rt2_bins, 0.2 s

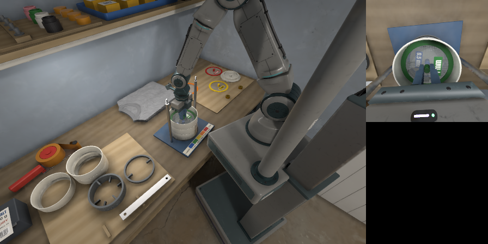R 366 235 122, -1 -1 -100, 42 -91 0, 15. Base. Camera -195 511 736, 62 -30 -73, -47 -88 -3

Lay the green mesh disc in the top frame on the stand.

0 128 128 127 128 128 128 254 128 128 128
